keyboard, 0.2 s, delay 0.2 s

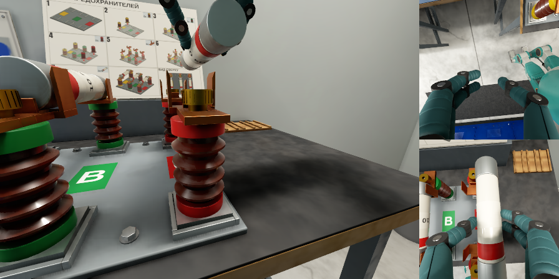R -7 -70 276, -13 87 47, 96 -1 28, 36, tips 0 -27 144, 12 26 146, -12 27 146. L -440 -99 -123, 0 100 -1, 99 0 11, 29, tips 0 24 146, 12 -22 146, -12 -23 147. Base. Camera 142, 0 30 96, 100 0 0

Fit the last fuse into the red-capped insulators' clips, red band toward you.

R> a2 f1 s1 x15 L> x1
